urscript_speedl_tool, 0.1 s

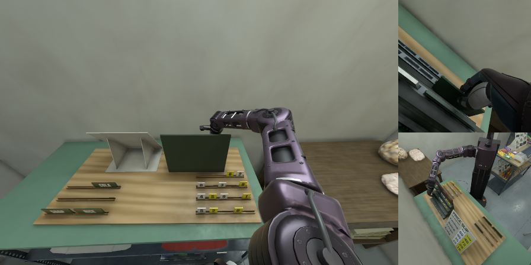R 78 532 563, 0 97 -26, 1 26 97, 0, tips 12 32 104, 20 44 105, 5 45 105, -8 36 47, -18 35 43. Base. Camera 683, 0 63 78, 100 0 0

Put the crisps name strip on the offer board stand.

speedl(in_tool([-0.001, 0.019, -0.005, 0.00, 0.00, 0.00]), a=5)
rq_move(255)
set_thumb([0.000, 0.000, 0.000])
set_index([0.000, 0.000, 0.000])
set_middle([0.000, 0.000, 0.000])
set_ring([0.000, 0.000, 0.000])
set_little([0.000, 0.000, 0.000])
set_base([0.000, 0.000, 0.00])
